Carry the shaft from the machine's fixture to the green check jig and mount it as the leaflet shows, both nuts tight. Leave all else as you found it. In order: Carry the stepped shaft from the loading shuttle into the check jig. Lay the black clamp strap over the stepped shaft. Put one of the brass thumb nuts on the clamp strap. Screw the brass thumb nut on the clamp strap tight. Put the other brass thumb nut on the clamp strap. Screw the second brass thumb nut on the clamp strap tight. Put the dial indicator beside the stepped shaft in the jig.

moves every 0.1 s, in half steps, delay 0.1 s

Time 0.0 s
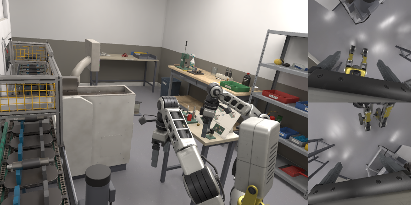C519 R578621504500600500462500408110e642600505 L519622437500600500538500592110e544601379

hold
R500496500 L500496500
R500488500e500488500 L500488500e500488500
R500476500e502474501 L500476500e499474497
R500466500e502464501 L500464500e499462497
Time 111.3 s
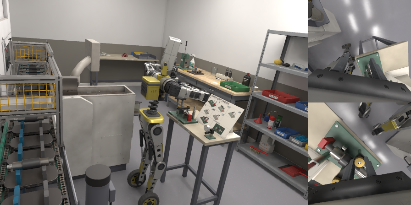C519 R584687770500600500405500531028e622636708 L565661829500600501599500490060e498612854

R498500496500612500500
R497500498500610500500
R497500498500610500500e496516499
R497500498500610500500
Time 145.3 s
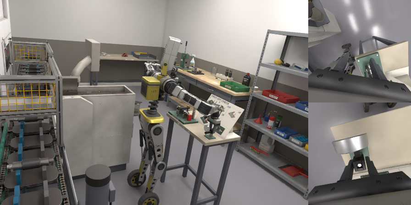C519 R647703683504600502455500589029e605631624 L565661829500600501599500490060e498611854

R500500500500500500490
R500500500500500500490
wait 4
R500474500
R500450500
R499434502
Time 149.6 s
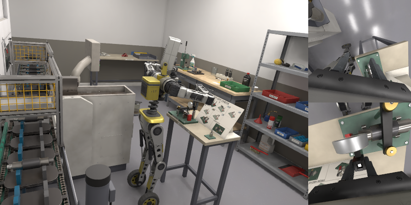C519 R620685762500600500455500589030e627635690 L565661829500600501599500490060e498611854

R497514501
hold
R497506501499500502500
hold
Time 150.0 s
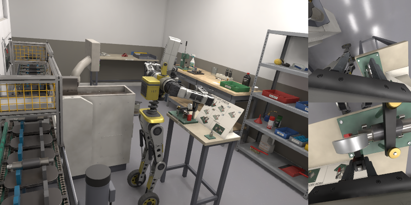C519 R620687762501600500455500589030e627636690 L565661829500600501599500490060e498611854

hold
R498508499499500502520
hold
hold
hold
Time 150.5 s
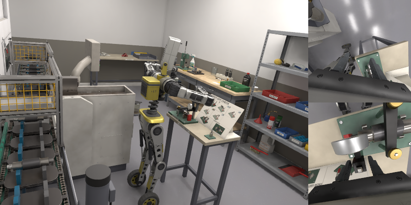C519 R620688762500600500455500589050e627637690 L565661829500600501599500490060e498611854

R500488500
R500466500
R498450499
R499444497
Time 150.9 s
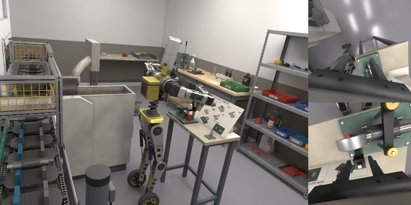C519 R620682761500600500455500589050e628634690 L565661829500600501599500490060e498611854

R502438487e507464493
R502428475
R504422466e509444472
R504420462e509432465
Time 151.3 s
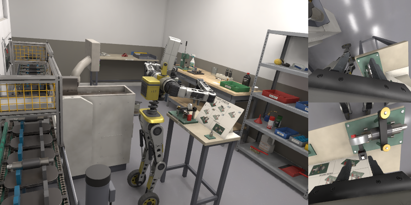C519 R620667757500600500455500589050e629624686 L565661829500600501599500490060e498611854

R503426463e503430463
R502440472500500500500e500446476
R502462482e498468484
R500484493e499488494
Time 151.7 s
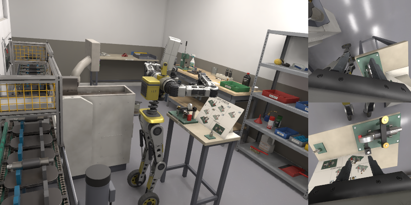C519 R621653750500600500455500589050e630613680 L565661829500600501599500490060e498611854

hold
hold
hold
hold
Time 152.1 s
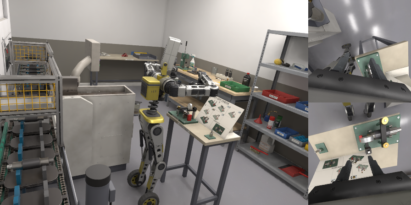C519 R621653750500600500455500589050e630613680 L565661829500600501599500490060e498612854

hold
hold
hold
hold
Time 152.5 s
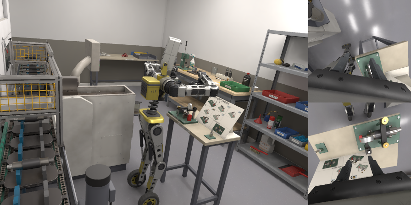C519 R621653750500600500455500589050e630613680 L565661829500600501599500490060e498612854

hold
hold
hold
hold
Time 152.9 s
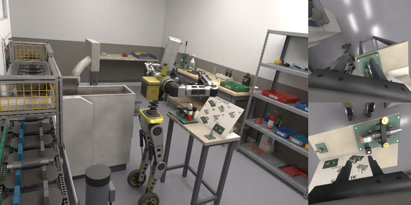C519 R621653750500600500455500589050e630613680 L565661829500600501599500490060e498612854

done
